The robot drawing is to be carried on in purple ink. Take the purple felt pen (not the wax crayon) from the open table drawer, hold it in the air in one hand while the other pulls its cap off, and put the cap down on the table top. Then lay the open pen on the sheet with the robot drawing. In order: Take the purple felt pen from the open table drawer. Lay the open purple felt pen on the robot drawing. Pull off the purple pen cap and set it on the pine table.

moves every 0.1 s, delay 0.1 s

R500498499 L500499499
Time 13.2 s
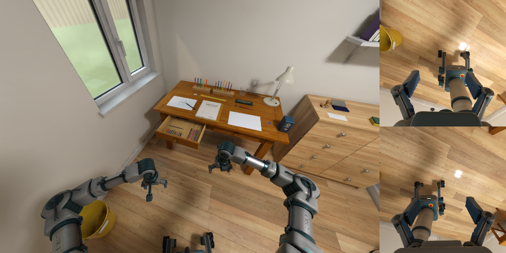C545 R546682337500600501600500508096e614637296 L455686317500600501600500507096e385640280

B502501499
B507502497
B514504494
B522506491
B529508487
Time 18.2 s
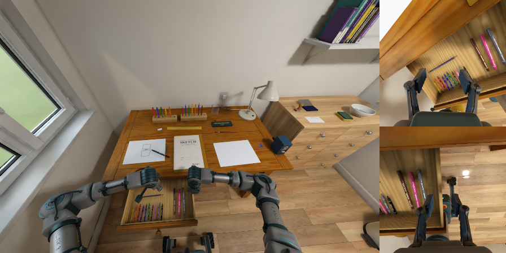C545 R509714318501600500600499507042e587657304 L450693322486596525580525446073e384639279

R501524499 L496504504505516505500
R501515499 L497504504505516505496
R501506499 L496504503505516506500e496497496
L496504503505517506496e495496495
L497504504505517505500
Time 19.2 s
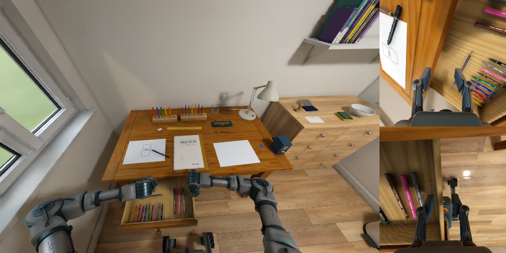C545 R509722318500600500600500507042e587661303 L444699328491586550525550417051e378639271

L497504503505515505500
L498503503504513504500
L498501502503509503500
L499499501502506502500
hold
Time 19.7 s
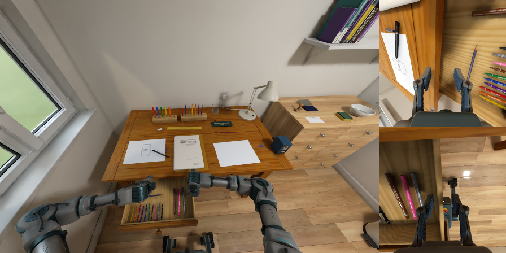C545 R509722318500600500600500507042e587661303 L443701330495583556507556417050e375638268

L501499499
hold
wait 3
R501498499 L502497499
hold
R501498499 L502497499
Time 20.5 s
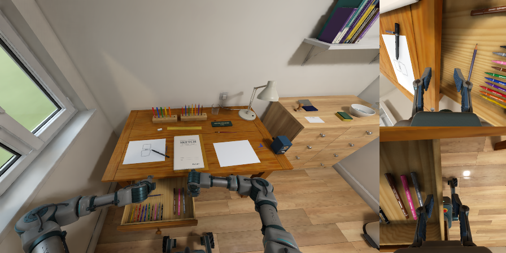C545 R509721318500600500600500507042e587661303 L443701329496583556507556417050e375638268

R501498499
L501498499
hold
R500499499501500500480 L500499499
R498500499 L500501500
R497500499500500500466 L501504500500500500497
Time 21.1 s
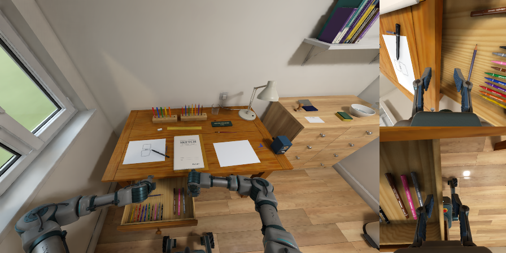C545 R509721318500600500600500507035e587661303 L443701329496583556507556417050e375639268

L501508501
L501513502500500500494
R502499497 L501518503
R502499494 L501520504500500500497e505507505
R503499489 L500520504
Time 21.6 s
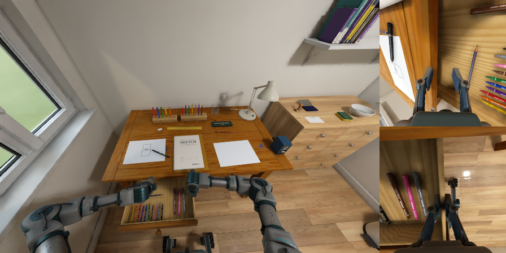C545 R508722318500600500600500507009e586661302 L443709331496583555507556417041e377642269

R503499486 L501518503
R503499485 L501516504
R503499487 L500511503501500500497
R502499490 L500507502
R502499493 L501502500
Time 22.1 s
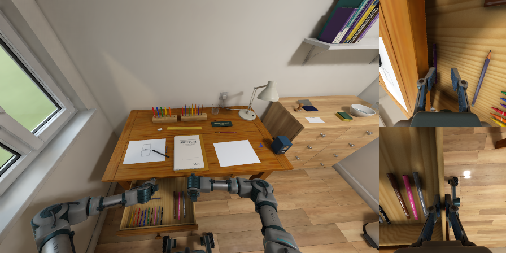C545 R508721312500600501600500507009e588662301 L443718333496583556507556417037e379646270

R502499495
hold
hold
L502499501502500500462
L504501503505500501500
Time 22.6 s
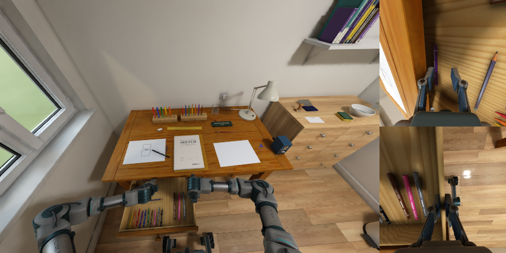C545 R508722311500600501600500507009e588663301 L443719333496583556507556418037e379646270

L506503507509500501500
L507504510513500501500
L507505512516500501500
L509506513518500501500
L508506515519500501500
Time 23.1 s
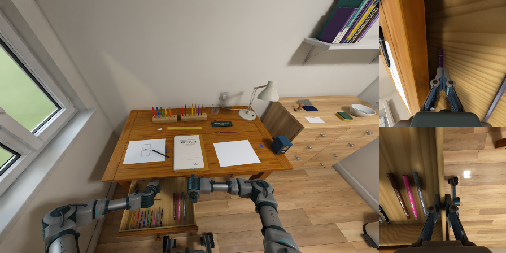C545 R508722311500600501600500507009e588663301 L446721339494568573506573432000e383655270

L507505516519500501500e513520502
L503504517518500502500e512517503
L501504516515500501500e511515502
L500505515510500501500
L500505514506500501500
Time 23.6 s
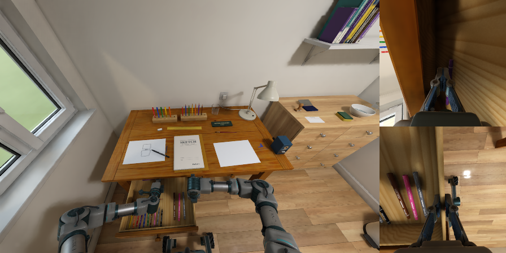C545 R508721311500600501600500507009e588662301 L448725348493544590504590456000e389664271

L500505512
L500504509502501500500
L500502504501500500500
L501499499499500500500
L501499496497500500500
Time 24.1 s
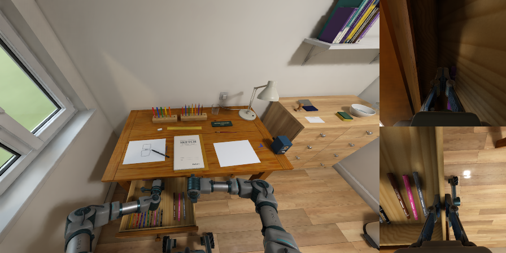C545 R508721311500600501600500507009e588663301 L447728354493540591503592460000e391665272

L501499495496500500500
L501499494495500500500
L501499493494500500500
L500499492493500499500
L500498492491500499500
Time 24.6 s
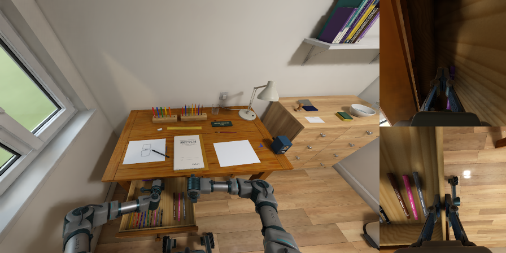C545 R508721311500600501600500507009e588663301 L448728351493548587504588452000e389663272

L501498491490500500500
L501498491489500500500
L501499490488500499500e497486506
L500499490486500499500
L500500489485500499500
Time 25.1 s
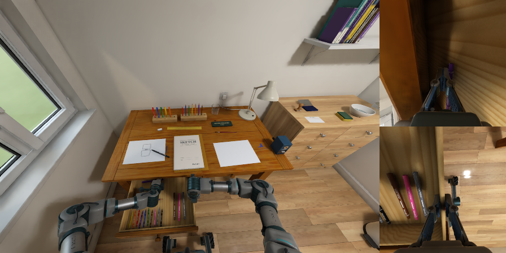C545 R508722311500600501600500508009e587663301 L448727347494565576505576435000e387656275

L501501488484500499500
L501502487483500500500
L500503486482500500500
L500505487483500499500
L499505488485500499500
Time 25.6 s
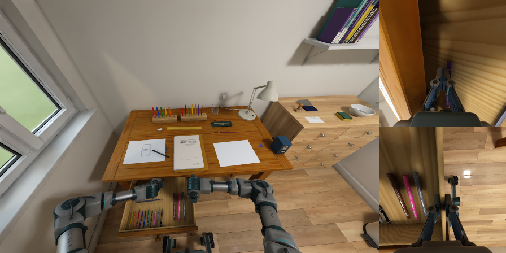C545 R508722311500600500600500508009e587663302 L448727341496585553507553416000e386649278

L498505490486500500500
L498504493488500500500
L499501494489500500500
L499501493490500500500
L500501495492500500500
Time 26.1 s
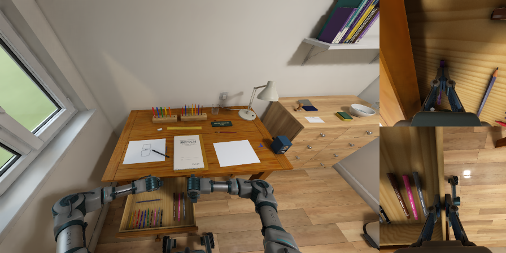C545 R508722311500600500600500508009e587663302 L449728336498595532507532406000e387646280

L500501495493500500500
L500500496494500500500e504496505
L500501497496500500500
L500500499498500500500
L500499499498499500500
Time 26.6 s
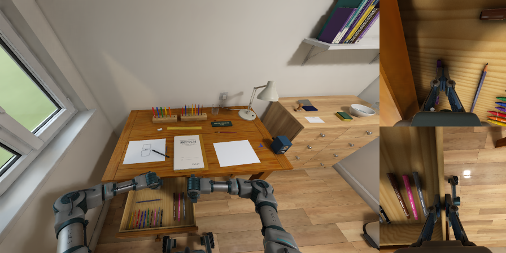C545 R508722311500600500600500508009e587663302 L449728334499598522507522403000e388645282

L500494499497499501500
L500487498496500501525
L498483491493500500500
L495483484491500499536
L495487485491500499500
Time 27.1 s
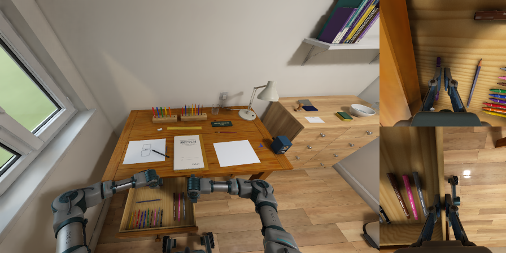C545 R508722311500600500600500508009e588663301 L448723331499599513508513401023e387642281

L496492490493500500500
L499496495
L500497498
hold
hold
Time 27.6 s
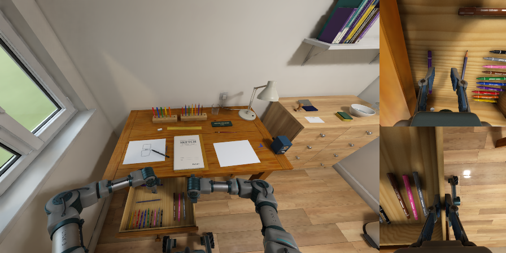C545 R508722311500600500600500508009e588663301 L446720328500600505508505400036e386640280

L501500501502500500464
L501500503504500500500
L501501504507500501500
L502502507511500501500
L502503509514500501500
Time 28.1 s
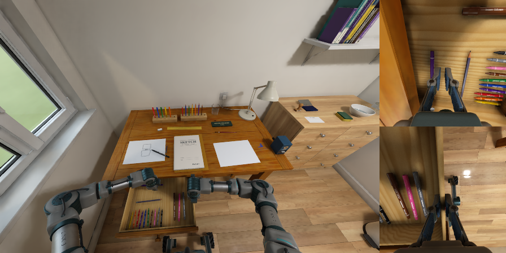C545 R508722311500600500600500508009e588663301 L446721329499599513508513401000e385641279

L502504511515500501500
L502504512516500501500
L502504511517500501500e500506498
L502504510516500501500e501508498
L502504510514500501500
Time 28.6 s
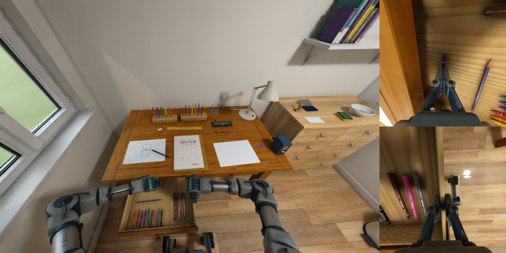C545 R508722311500600500600500508009e588663301 L447724336497591541507541409000e385645278

L501506510511500501500
L501508510510500501500
L501507507508500500500
L500504505505500500500
hold
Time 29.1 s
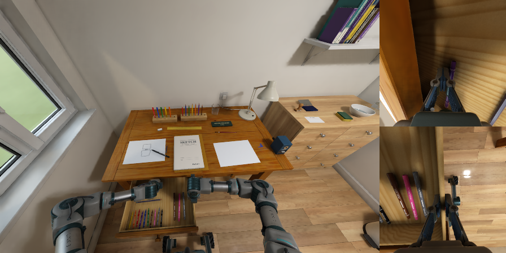C545 R508722311500600500600500508009e588663301 L447728341496582557507557418000e386650276

hold
L501498498498500500500
L501499497497500500500
L501498497496500500500
L501498496494500500500
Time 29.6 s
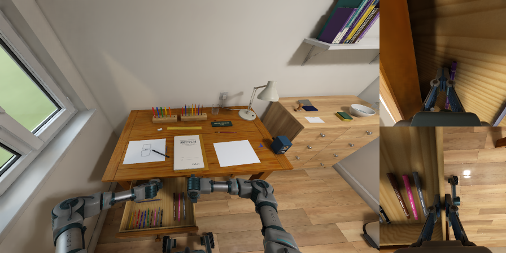C545 R508722311500600500600500508009e588663301 L447729341496584555507555417000e386650277

L501499495493500500500
L501499494492500500500
L501499494490500499500
L501498494489500499500
L501499493489500499500
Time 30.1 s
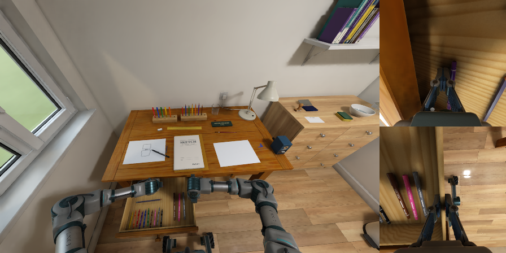C545 R508722311500600500600500508009e588663301 L447729338497591541507541409000e387647279

L501499493489500500500
L501499493490500500500
L501498494491500500500
L501498495492500500500
L502498496493500499500
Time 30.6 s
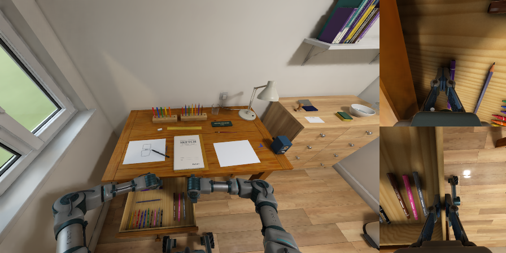C545 R508722311500600500600500508009e588663301 L447729335498597522507522403000e388645281

L501498496495500499500
L501498497496500500500
hold
L501498499499500500500
L500493498499500500500e501494503
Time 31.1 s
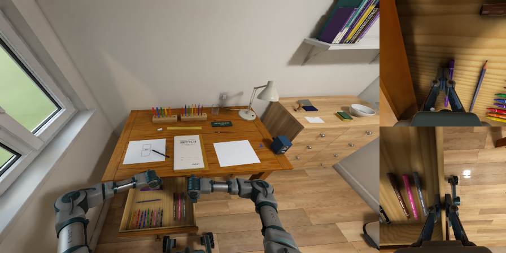C545 R508722310500600500600500508009e588663301 L448729334499599516508516402000e389645282

L500487497498500500524
L499482492495500500500
L497481487492500500535
L497485487492500500500
L499491490494500500500
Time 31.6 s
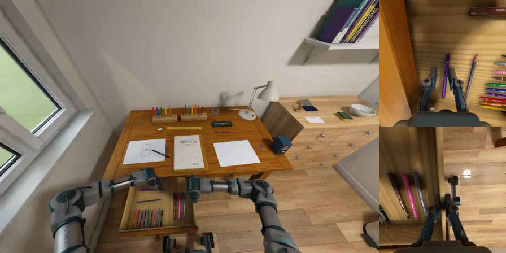C545 R508722311500600500600500508009e588663301 L446721330500600507508507401036e387640282

L500495495
L500497498499500500500
hold
L501499499
hold
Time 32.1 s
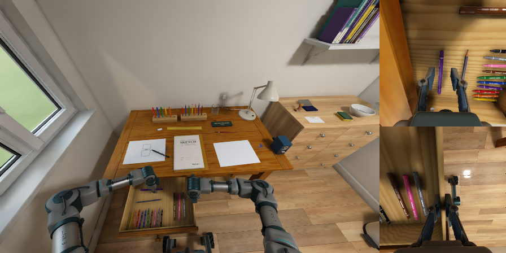C545 R508722311500600500600500508009e588663301 L446720328500600504508504400036e387639281

hold
L501500501499501500483
L501503503498502500500
L502506503497502500500
L501508502
L501510501499501500500
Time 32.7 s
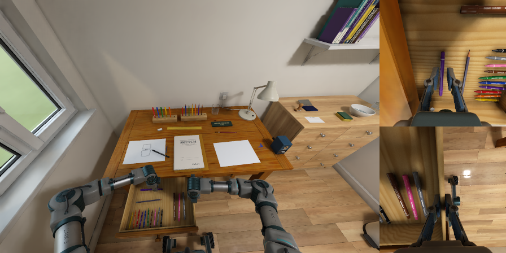C545 R508722310500600500600500508009e588663301 L446723329500600500505500400019e389641283

L501511500
L501509499
L501507499
L501503499
hold
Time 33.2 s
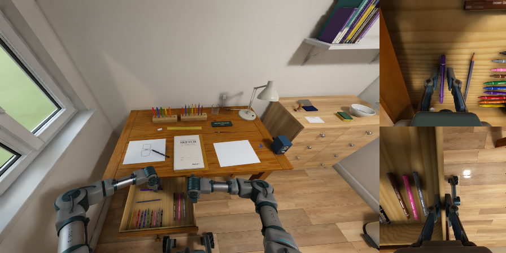C545 R508722310500600500600500508009e588663301 L446729330500600500505500400019e390643283

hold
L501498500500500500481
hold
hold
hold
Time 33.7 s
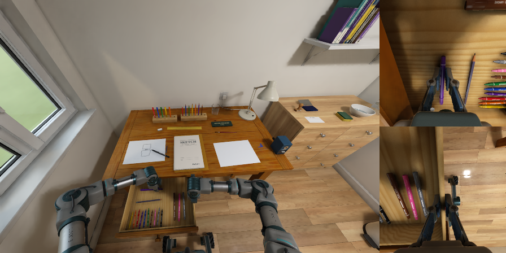C545 R508722310500600500600500508009e588663301 L446729330500600500505500400010e390643283

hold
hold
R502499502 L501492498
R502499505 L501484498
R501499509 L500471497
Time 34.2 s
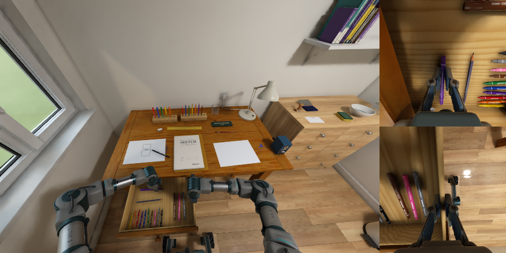C545 R508722312500600500600500508009e588663301 L446724329500600500505500400010e389642283

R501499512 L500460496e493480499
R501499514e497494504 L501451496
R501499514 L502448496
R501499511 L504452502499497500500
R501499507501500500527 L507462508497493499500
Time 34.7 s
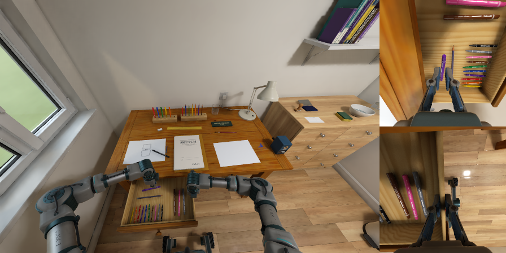C545 R508722318500600500600500508009e586661303 L447702329501600500506500400005e385631282

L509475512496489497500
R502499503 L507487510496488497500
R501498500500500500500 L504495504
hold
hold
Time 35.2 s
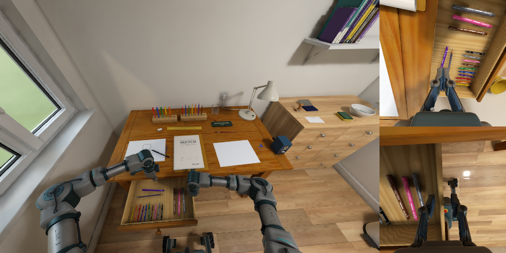C545 R508722319500600500600500507036e586660303 L449695332505600496520495402000e387629284

R501494499 L501504498500501500519
R501489499 L501512497501503501500
R501480500 L500525495502507501500
R500471502 L500535493502510502500
R500463506500502503500 L500542492502511502500
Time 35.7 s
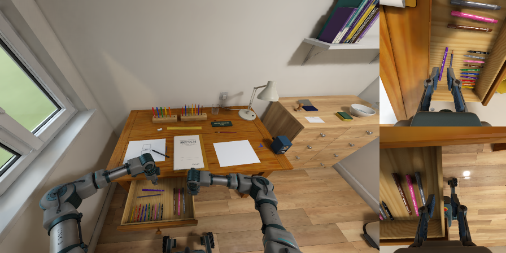C545 R508712320499600500600501507036e587657304 L449708330502600497508497400019e388634283

R500460511500503507500 L501542493503511502500
R501460518500504511500 L501535494503508501500e506514502
R501463521500505513500 L501526495502505501500
R501468521501505512500 L501519497501503501500
R500473518501504510500 L501516498
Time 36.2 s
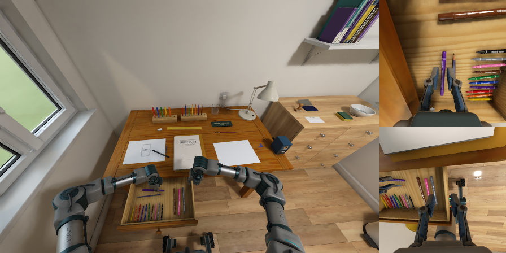C545 R508694329481598501598519500036e594651304 L449724328500600500497500400019e390641284

R501481512500503507500 L500512499
R501488507500502505500e504495500 L500510499
R501494503 L501505499
hold
L500498499
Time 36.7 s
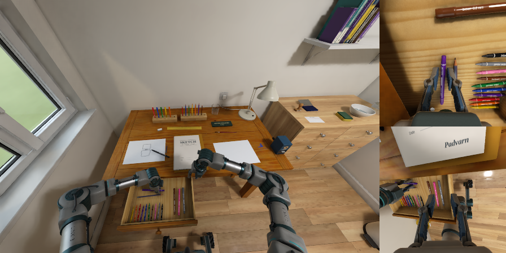C545 R508688333474597502597526497036e596649304 L449729328500600500497500400019e391644284

L500498499500500500481
hold
hold
hold
hold
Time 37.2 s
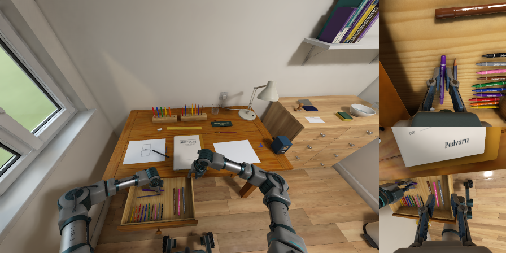C545 R508689333474597502597526497036e596649304 L449729328500600500497500400010e391644284

hold
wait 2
R500498499 L500493499
R499498499 L500485498
R497498500 L500473497
R496498501500500501500 L501462496
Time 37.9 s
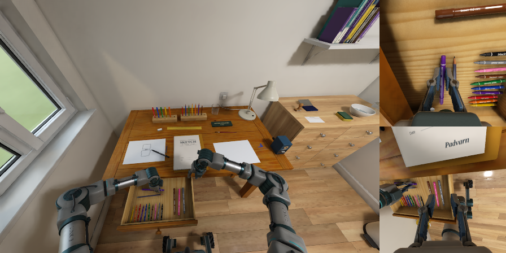C545 R507688333474597502597526497036e595649304 L449725328500600500497500400009e389641283

R496498501 L501453496
R495497501500501502500 L501449496e493475499
R493497502 L503452500499498500500
R491497503501501502500 L505459506498495499500
R489497503501501503500 L507472510496490498500
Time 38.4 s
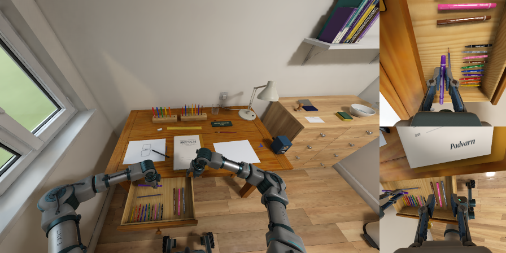C545 R504688334472596502596528496036e593649305 L450700327500600500499500400009e386630283

R489496504500501503500 L507485511495486497500
R488496505500501503500 L507492513495484496500
R486495505501501503500 L507494515495483495500
R485496505501502503500 L508495516496483496500
R484495505500502504500 L509496516496484496500
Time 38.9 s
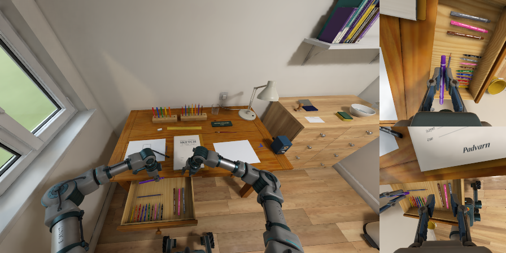C545 R497686337467594503594533494036e587650307 L453694335509599492526490404009e391630287

R485495505500501504500 L509497516496484496500
R485496505501501504500 L508497517496483496500e513501510
R485496505501502504500 L508496517495483496500
R485495505500502504500 L509495518495484496500
R485495505500501503500 L509496517496484496500
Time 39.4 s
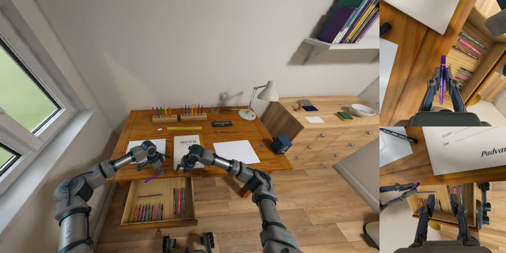C545 R488685340460592504591540492036e581651308 L457693345520597487553478418009e397631291

R485495505501501503500 L509497517496483496500
R485495505501501504500 L509496517496483496500
R485495505501502504500 L509496517496484496500
R487496505500502503500 L509496517496484496500
R489497504500501503500 L509496518496483496500
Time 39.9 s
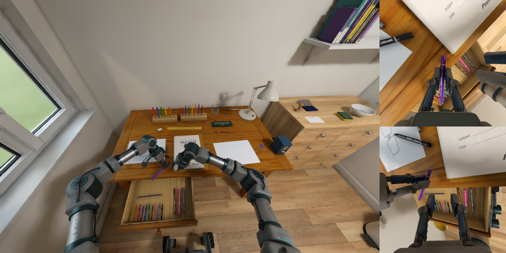C545 R479683343455589506589545489036e575651309 L462692354532594486573466440009e403633295

R490496503 L509496518496483496500
R491496503501501502500 L508496517495483496500
R492496502501501502500 L509496517495484496500e517500508
R494497501500501502500 L509496517496484496500
R496497501500501502500 L508495516497485496500
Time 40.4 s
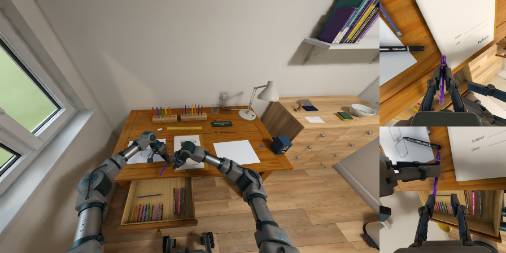C545 R474682346452587507587549488036e571651310 L467690366545589490585454472009e410634298

R497498501 L507496513497487497500
R498498500 L505497509498490498500
R499498499 L504498505499494499500
R500498499 L502498501499497499500
R500498499 L501498499
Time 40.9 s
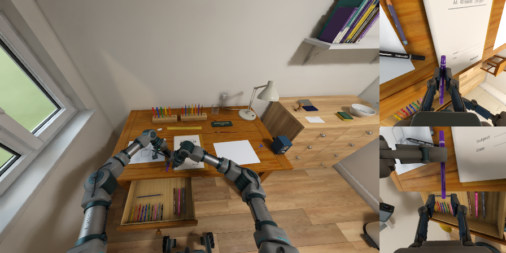C545 R472682346451587507586550488036e570651310 L469690371549587493586450487009e414635300

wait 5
L501498498
hold
hold
R499504498500500501497e499500500
R497510497
